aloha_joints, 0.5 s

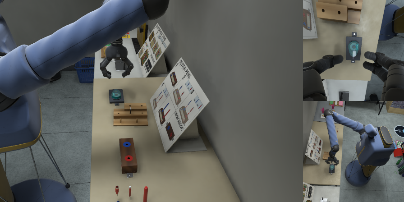R joints 120 9 -104 116 -68 22 30, 568 131 144, 0 1 -100, -98 22 1, 55, tips 0 -39 163, 15 38 165, -15 38 164. Torso joints 550. Base. Camera 254 -1064 797, 34 77 -55, 93 -36 7
[2.093, 0.156, -1.818, 2.026, -1.189, 0.391, 0.530, 0.36, 0.000, -0.039, 0.163, 0.015, 0.038, 0.165, -0.015, 0.038, 0.164, 0.550, 0.000, 0.000, 0.000]

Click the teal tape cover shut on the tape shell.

[2.093, 0.154, -1.817, 2.027, -1.189, 0.391, 0.533, 0.35, 0.000, -0.039, 0.163, 0.015, 0.038, 0.165, -0.015, 0.038, 0.164, 0.550, 0.000, 0.000, 0.000]
